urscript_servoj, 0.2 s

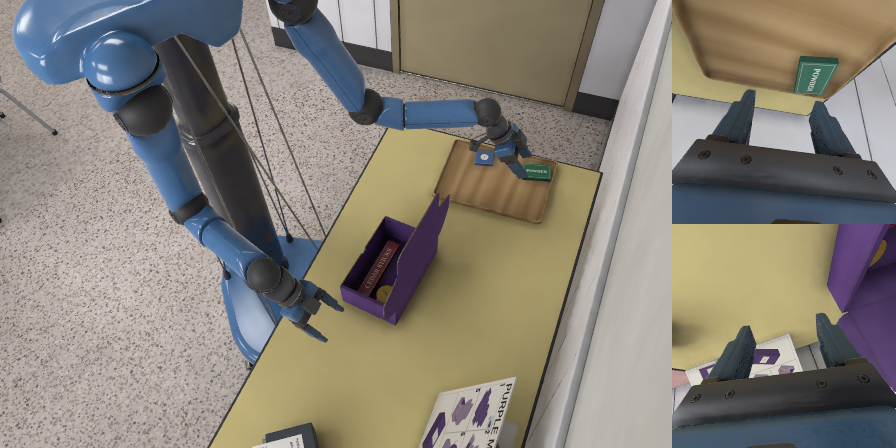R joints 5 -12 115 18 -73 -14, 474 -183 898, 52 26 -82, -20 96 17, 72. L joints 36 17 75 4 -60 -14, 558 546 859, 47 26 -84, -41 91 6, 65. Torso joints 742. Base. Camera 1016 -550 2189, -45 37 -81, 74 67 -11
servoj([0.0861, -0.2050, 2.0087, 0.3174, -1.2763, -0.2510]) # right
rq_move(59) # right
servoj([0.6317, 0.2975, 1.3150, 0.0779, -1.0438, -0.2455]) # left
rq_move(78) # left
set_torso([0.742])
set_base([0.000, 0.000, 0.0000])

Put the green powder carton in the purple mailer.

servoj([0.6902, 0.4246, 1.0732, 0.1197, -0.8888, -0.2302]) # left
set_base([0.000, 0.000, 0.0001])
